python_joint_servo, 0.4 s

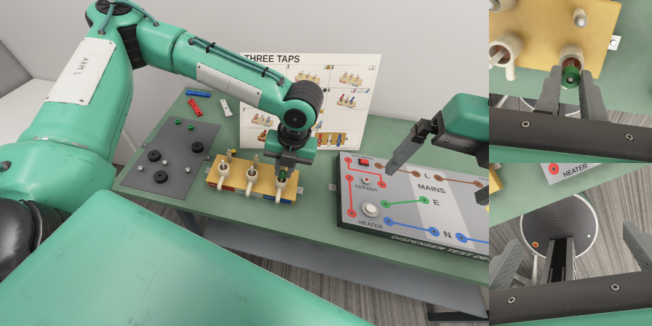R joints 114 45 -84 127 -63 97 -95, 395 -156 288, 0 0 -100, 0 -100 0, 110. L joints 101 30 -103 121 94 -79 99, 451 73 101, -1 1 -100, 18 -98 -1, 20. Torso joints 614. Base. Head 25 52. Camera 123 32 544, 55 26 -79, 43 -90 0
right.servo_j([1.986, 0.784, -1.470, 2.222, -1.096, 1.697, -1.657])
right.gripper.move(0.110)
left.servo_j([1.759, 0.530, -1.801, 2.104, 1.648, -1.379, 1.731])
left.gripper.move(0.020)
torso.move(0.614)
base.move(0.000, 0.000, 0.000)
head.move(0.441, 0.908)

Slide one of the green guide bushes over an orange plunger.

left.servo_j([1.743, 0.527, -1.812, 2.101, 1.626, -1.368, 1.734])
left.gripper.move(0.011)
